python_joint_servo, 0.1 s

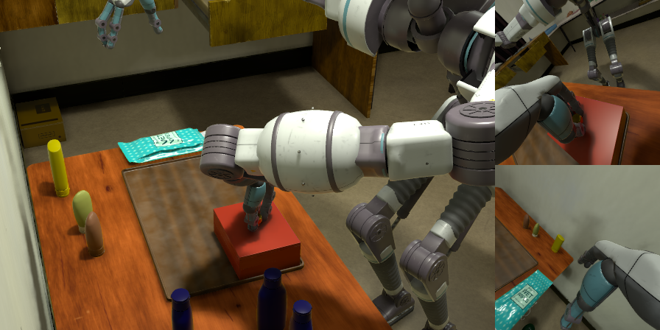R joints 35 87 25 112 83 -79 22, 631 -542 292, 0 0 -100, 100 0 0, 119, tips 21 -14 152, 30 130 154, 6 130 155. L joints 135 30 -107 89 135 -82 -99, 684 45 93, 1 1 -100, 86 51 1, 16, tips 21 -34 153, 31 -71 155, 6 -70 154. Torso joints 287. Base. Camera 1374 920 972, -50 -66 -56, -80 61 0
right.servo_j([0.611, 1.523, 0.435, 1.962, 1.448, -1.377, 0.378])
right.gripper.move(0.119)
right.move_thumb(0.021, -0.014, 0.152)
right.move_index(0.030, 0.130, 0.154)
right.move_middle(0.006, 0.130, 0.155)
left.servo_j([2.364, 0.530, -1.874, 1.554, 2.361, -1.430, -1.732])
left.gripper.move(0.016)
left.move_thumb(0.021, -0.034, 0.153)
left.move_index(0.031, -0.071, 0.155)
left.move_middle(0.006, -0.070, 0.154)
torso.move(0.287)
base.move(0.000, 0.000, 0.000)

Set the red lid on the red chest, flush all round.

left.servo_j([2.361, 0.530, -1.875, 1.553, 2.360, -1.429, -1.733])
left.gripper.move(0.002)
left.move_thumb(0.024, -0.056, 0.147)
left.move_index(0.029, -0.057, 0.150)
left.move_middle(0.007, -0.062, 0.151)
